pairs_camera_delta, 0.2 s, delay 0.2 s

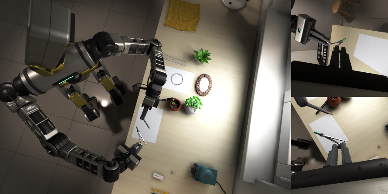R -35 240 829, 46 -21 86, 79 54 -29, 12. L -13 97 836, -34 87 36, 18 -32 93, 5. Camera 1803, 0 -19 -98

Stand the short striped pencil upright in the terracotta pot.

R: position x=+0 y=+0 z=+0 grip=-11 | L: position x=+31 y=-13 z=+8 rotation rx=+3.1 ry=-14.7 rz=-8.7 grip=-5
